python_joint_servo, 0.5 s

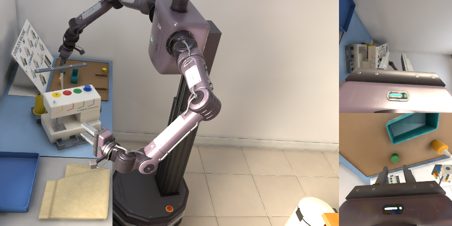R joints 70 59 -121 57 -30 6 124, 502 -557 72, 24 -11 -96, 42 91 0, 42. L joints 66 86 -114 82 55 57 7, 485 393 380, 56 -83 0, 0 -1 100, 32. Torso joints 869. Base. Camera 627 1388 1282, -33 -72 -61, -94 28 18
right.servo_j([1.224, 1.024, -2.106, 0.990, -0.523, 0.106, 2.170])
right.gripper.move(0.042)
left.servo_j([1.148, 1.503, -1.996, 1.436, 0.952, 0.995, 0.122])
left.gripper.move(0.032)
torso.move(0.869)
base.move(0.000, 0.000, 0.000)

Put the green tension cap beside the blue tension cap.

right.servo_j([1.078, 0.885, -2.104, 0.779, -0.434, 0.188, 2.219])
left.servo_j([1.141, 1.497, -1.998, 1.430, 0.964, 0.993, 0.127])
torso.move(0.871)
